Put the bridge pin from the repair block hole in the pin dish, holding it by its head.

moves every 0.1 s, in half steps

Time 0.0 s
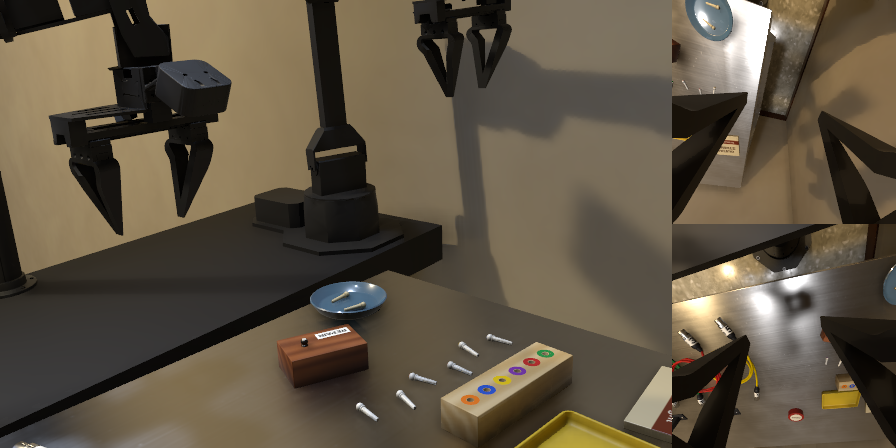C517 R454545405498600499566502575066 L538526466499600502567499575066

R500478500503500494500 L500488500497500497460
L487500487497492497500
L470518468499480499500
L447536443499470499500
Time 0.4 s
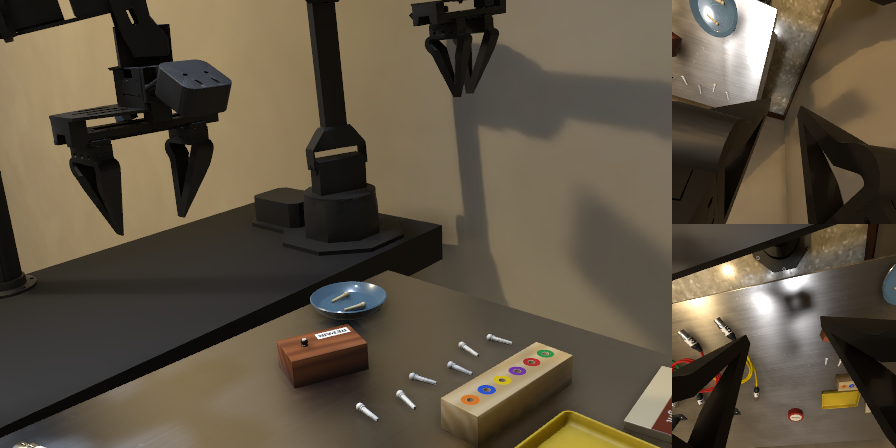C517 R454545405498600499566502575066 L536527464499600501561499579026

L427550420497466500500
L415554409497466500500
L410554401496466499500
L411554399496464499500
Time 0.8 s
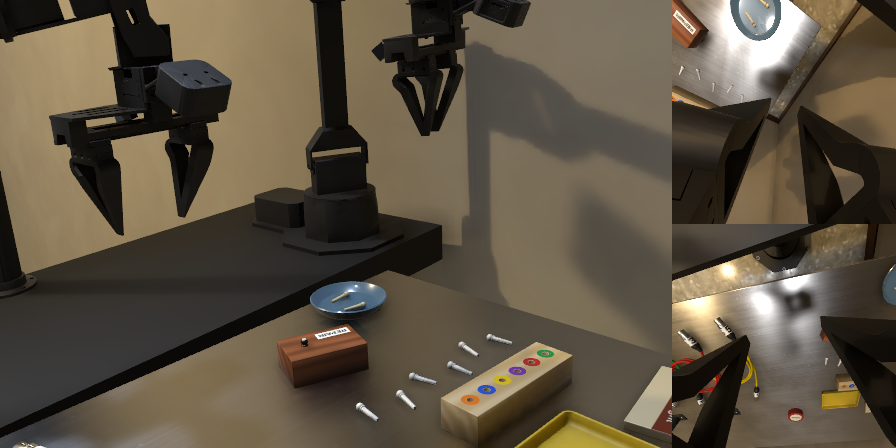C517 R454545405498600499566502575066 L524537450499600501543499590026

L414552399496464499500
L415548398494464497500
L417548396493464499500
L415548392493464499500
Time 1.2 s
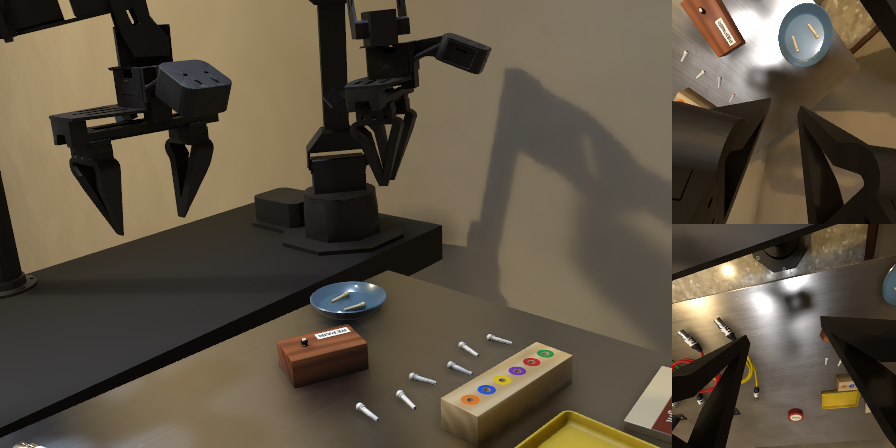C517 R454545405498600499566502575066 L511547435500600501523499597026

L415546389493464499500
L414548388493462499500
L412550392493462499500
L420552402493470499500
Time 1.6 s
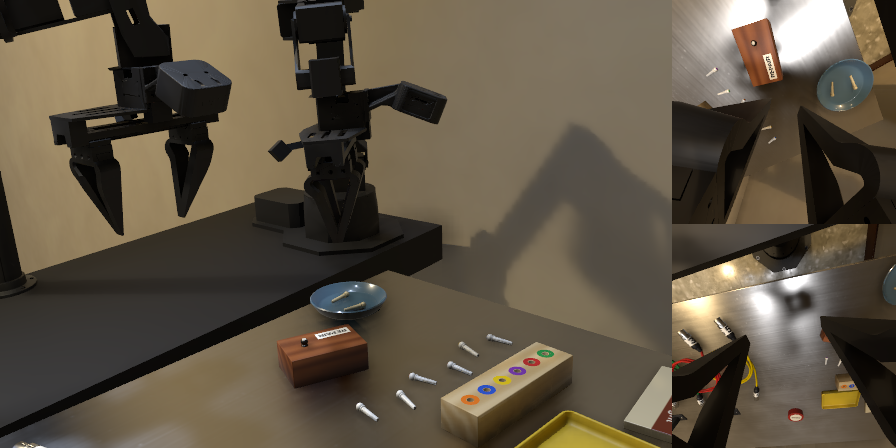C517 R454545405498600499566502575066 L498557419500600501501499600026

L431552416492480500500
L450554440493488499500
L467554462496494499500
L481542479
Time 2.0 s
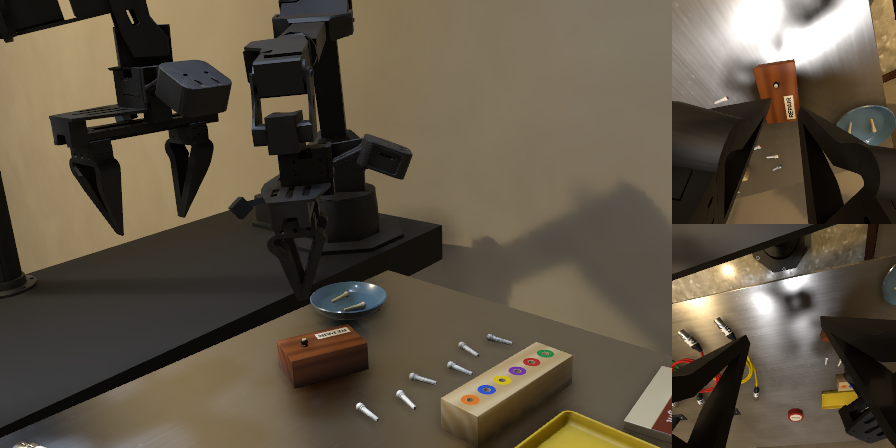C517 R454545405498600499566502575066 L490568411500600501494499600026

L490520487
L494504494
hold
L497492497
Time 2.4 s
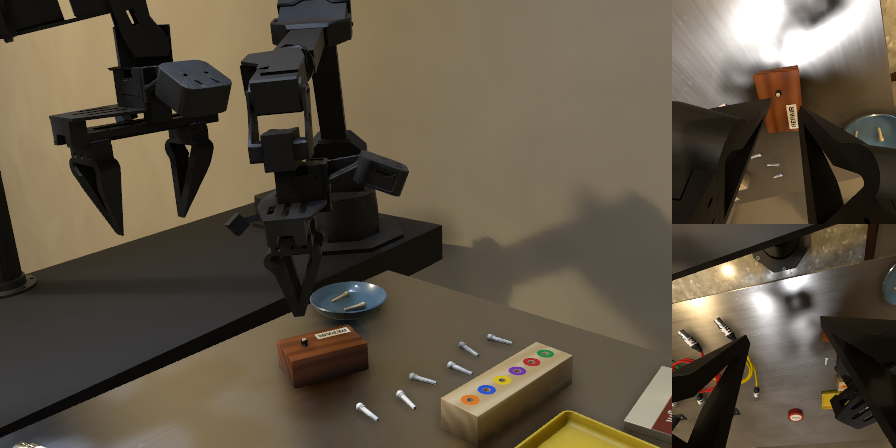C517 R454545405498600499566502575066 L489571410500600500494500600026

L500498492499500501500
L505508483497500503500
L508518477499500504500
L511516474
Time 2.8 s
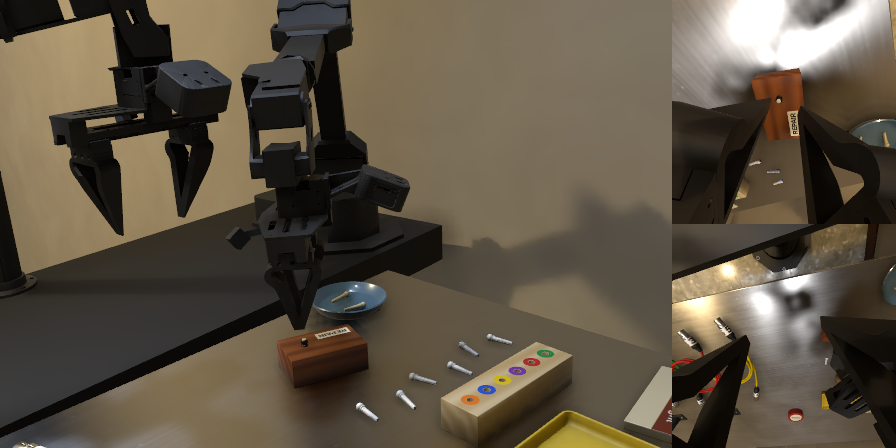C517 R454545405498600499566502575066 L489575409499600502494498600026

L511516480499498504500
L507510484499500504500
L503504486499500504500
hold
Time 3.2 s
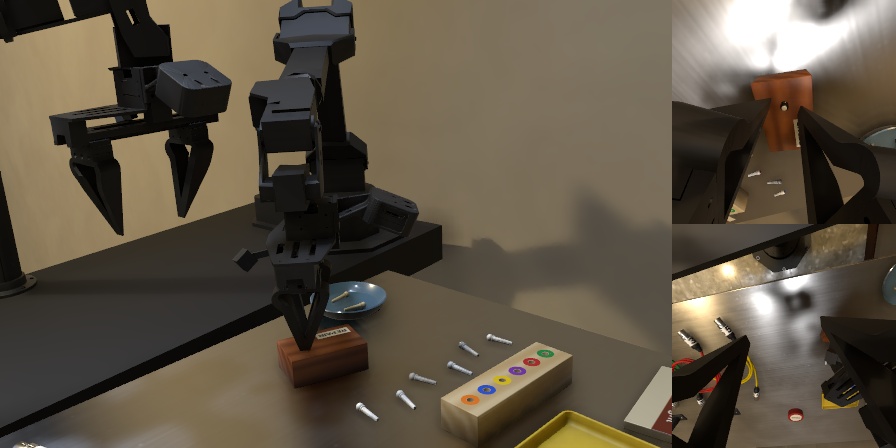C517 R454545405498600499566502575066 L490579408498600504494496600026

hold
L503484491496500501500
L503484491496500501474
hold
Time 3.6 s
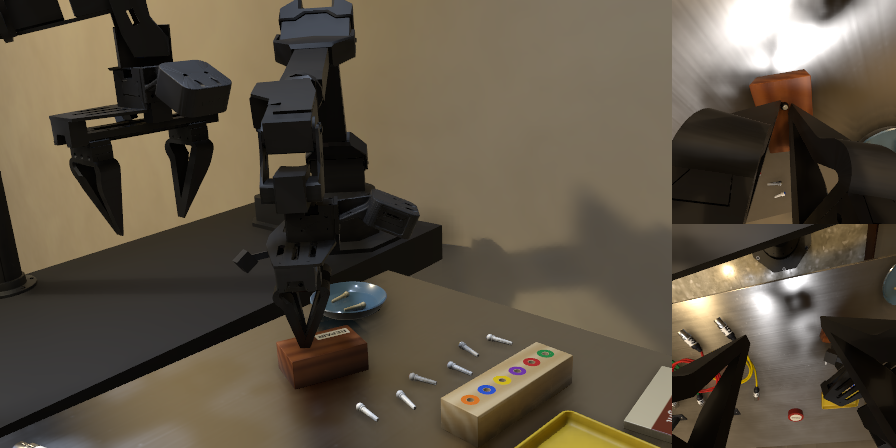C517 R454545405498600499566502575066 L490579408497600504494496600006

hold
hold
hold
hold
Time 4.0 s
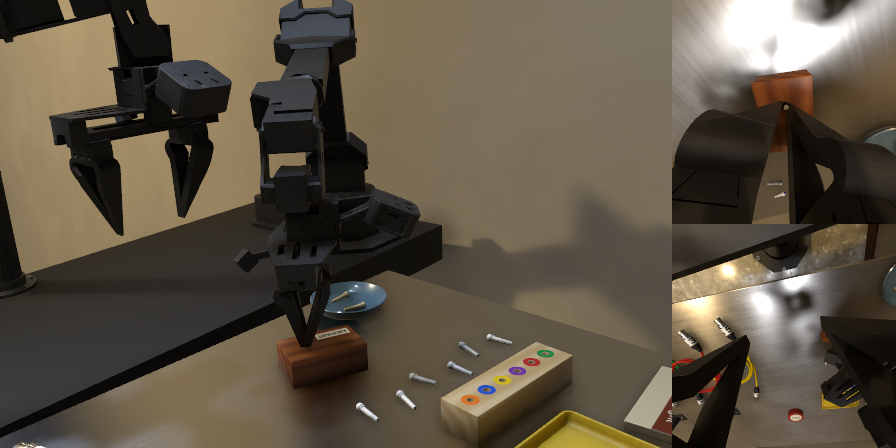C517 R454545405498600499566502575066 L490579408497600504494496600006

L503460491492500500500
L503436491490498499500
L504414496
L506398500
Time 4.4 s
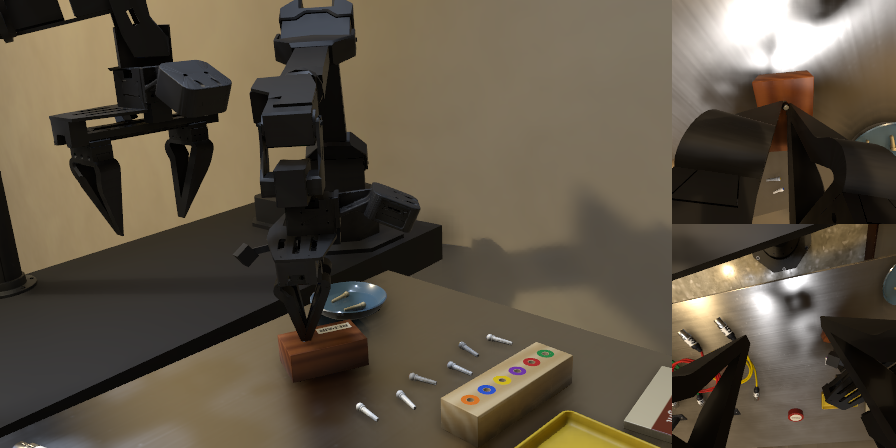C517 R454545405498600499566502575066 L490576409497600506494494600006

L513400521487500490500
L522416549490500482500
L531440583494500472500
L532460604495502468500
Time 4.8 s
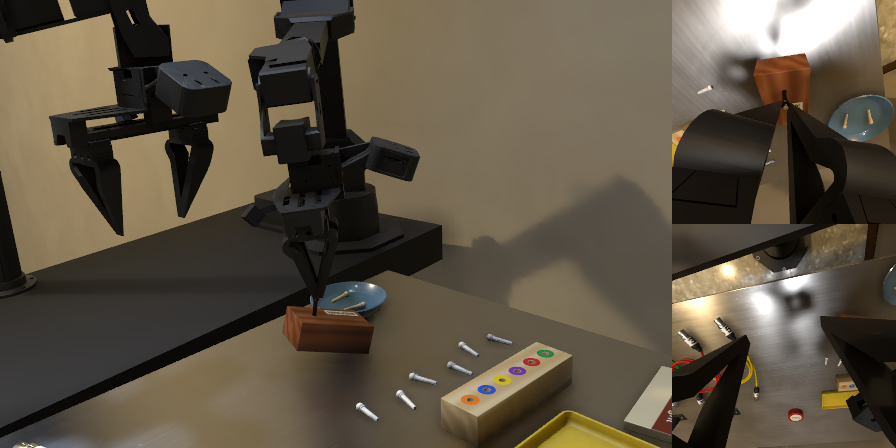C517 R454545405498600499566502575066 L494569417507600505493495600006

L537476617495504465500
L541486621495504465500
L544494618497504463500
L541498610497504463500
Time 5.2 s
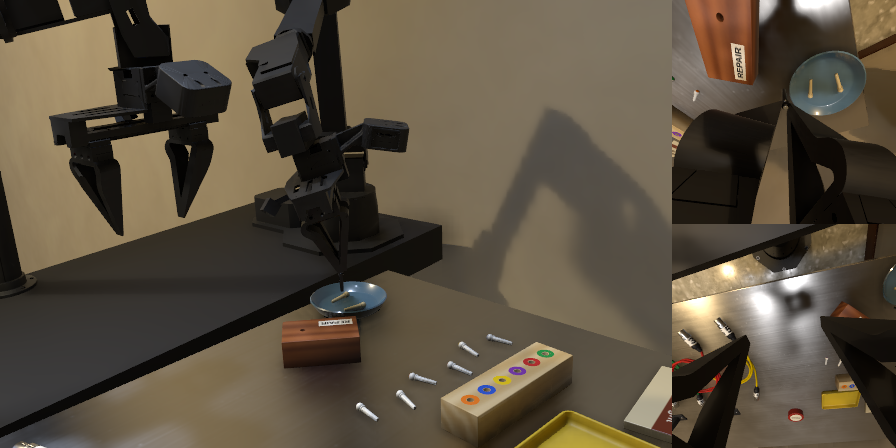C517 R454545405498600499566502575066 L501570436526596506493495600006

L532506587497504466500
L523512565495504473500
L515508537496504482500
hold
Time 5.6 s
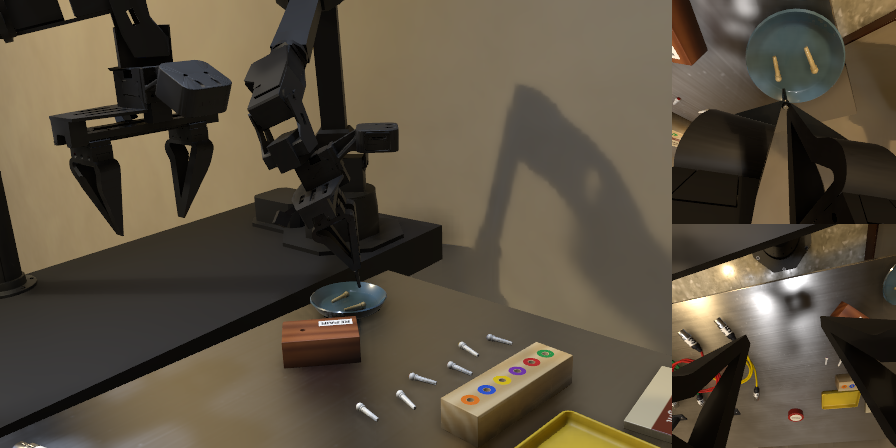C517 R454545405498600499566502575066 L505574447539592507494495600006

L503488503
hold
L500484497493500499508
L510494501
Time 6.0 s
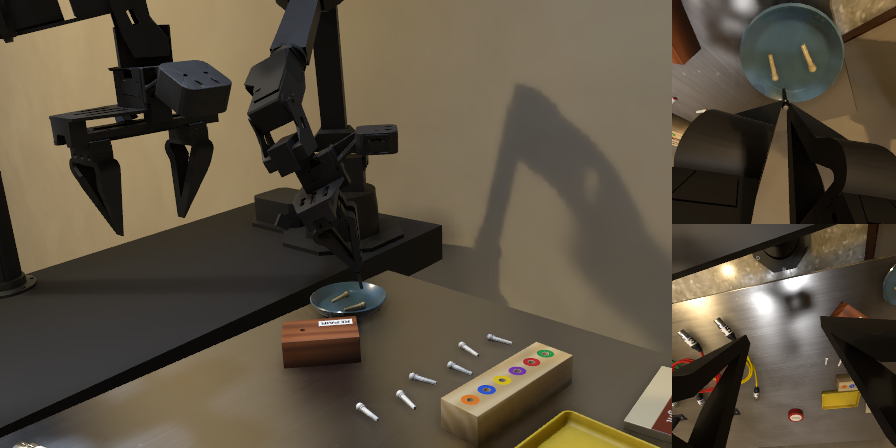C517 R454545405498600499566502575066 L505575447540591507494495600006

L518504507494498500500
L514514505494498500508
L507518501
L493518496
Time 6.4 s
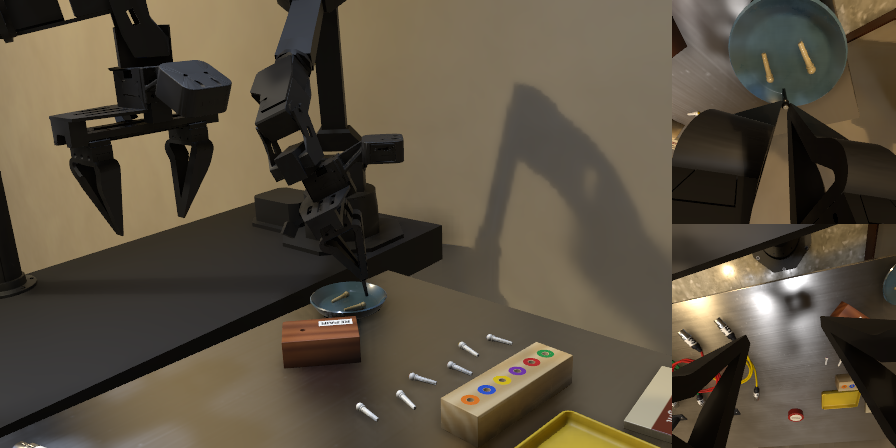C517 R454545405498600499566502575066 L506578448540592506494496600007

L482520493497500497500
L474522492
L473524493
L480526495499502499508
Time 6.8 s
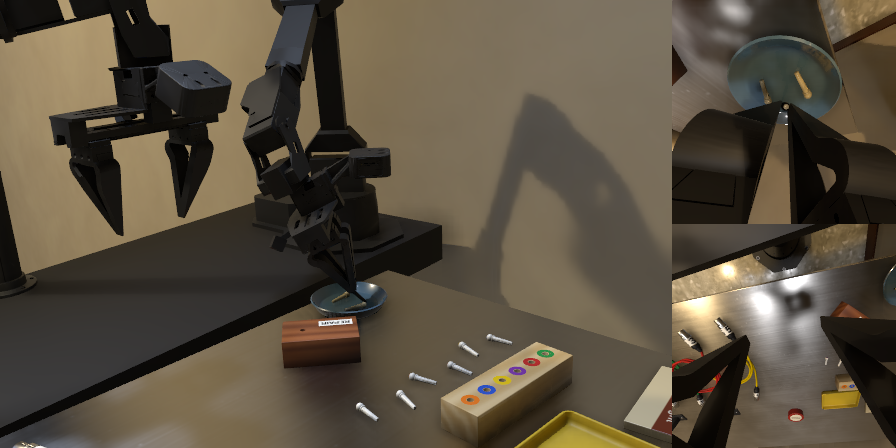C517 R454545405498600499566502575066 L503582448540591506494496600007

L491522494
hold
hold
hold
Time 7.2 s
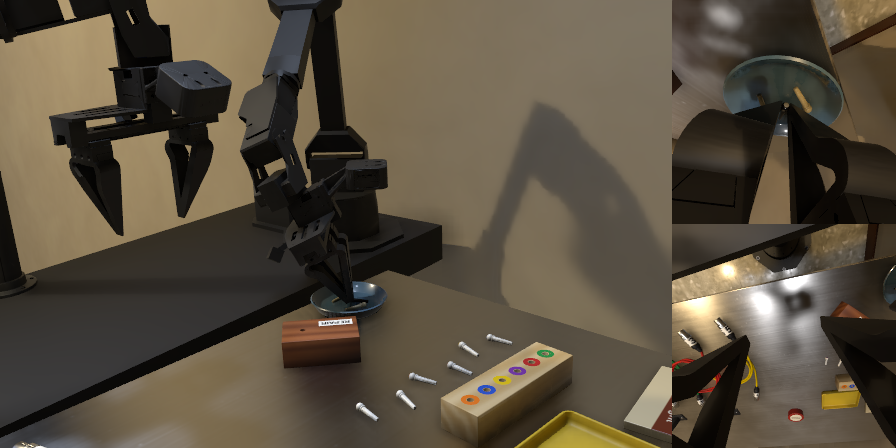C517 R454545405498600499566502575066 L502585448541591506494496600007

hold
hold
hold
L499496496497500500510
L499496496497500500506
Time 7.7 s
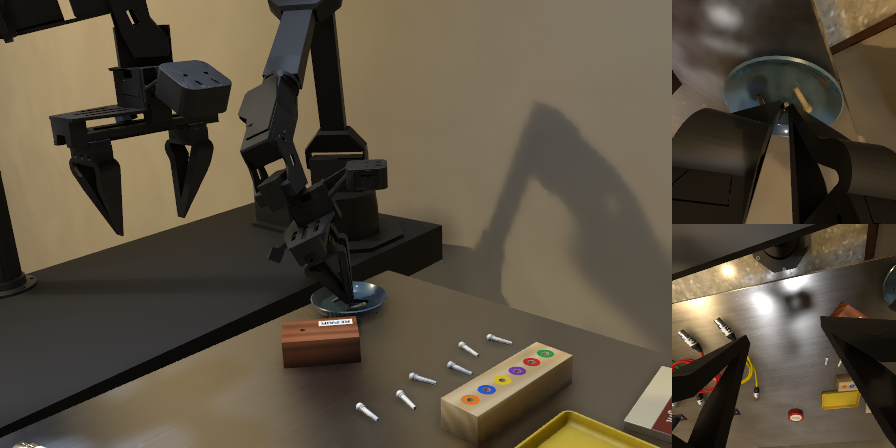C517 R454545405498600499566502575066 L502585447541591506494496600017

hold
hold
L499478496
L498446490494502500500
L494410486493502502500
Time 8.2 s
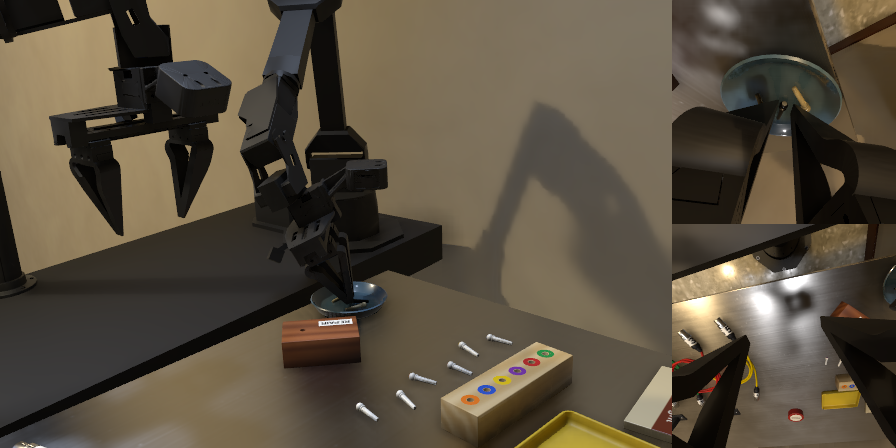C517 R454545405498600499566502575066 L502584448541591507494495600013

L487376482489502503500
L479366485
L476374490
L476398493
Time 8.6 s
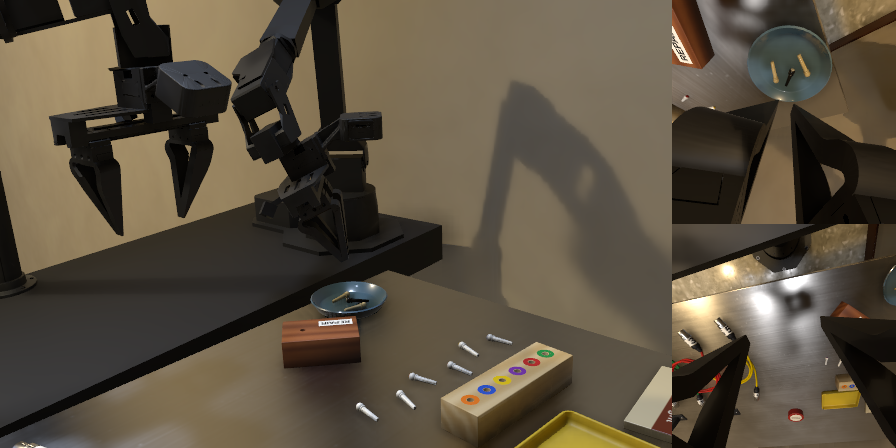C517 R454545405498600499566502575066 L500569447540591506494496600013

L483428495
hold
hold
hold
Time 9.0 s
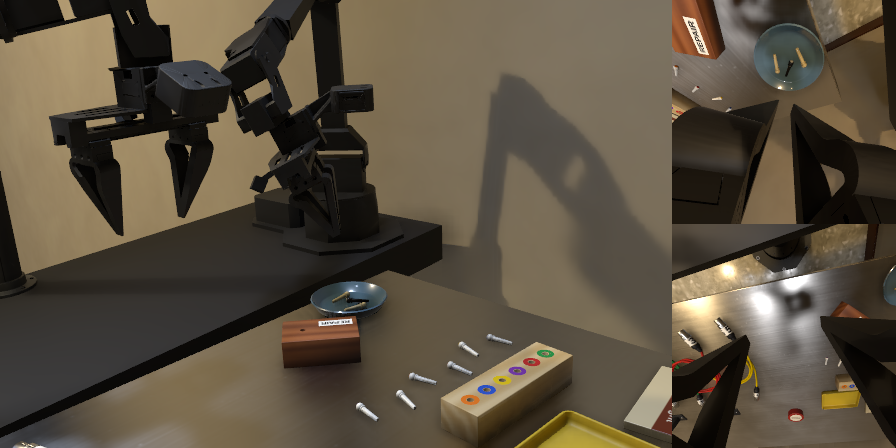C517 R454545405498600499566502575066 L499563447540591506494496600013

hold
hold
hold
hold
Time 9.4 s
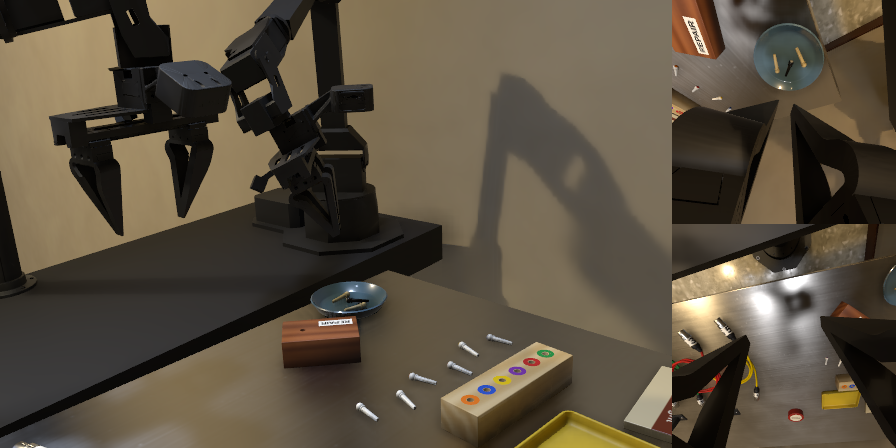C517 R454545405498600499566502575066 L499563447540591506494496600013

hold
hold
hold
hold
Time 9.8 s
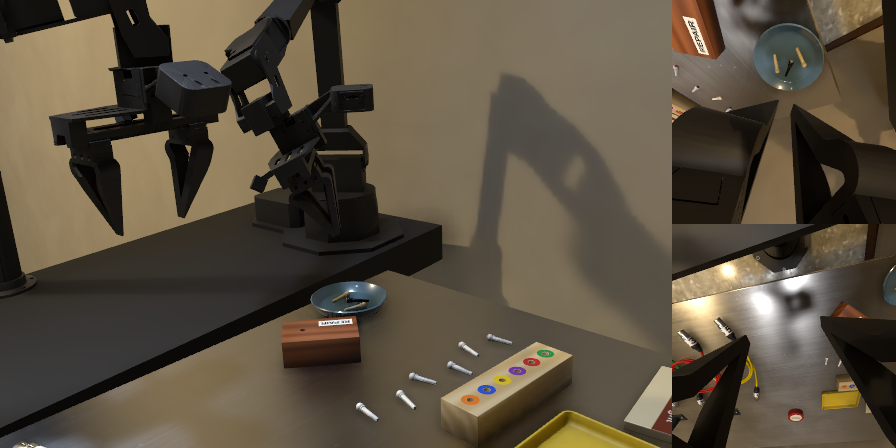C517 R454545405498600499566502575066 L499563447540591506494496600013

done
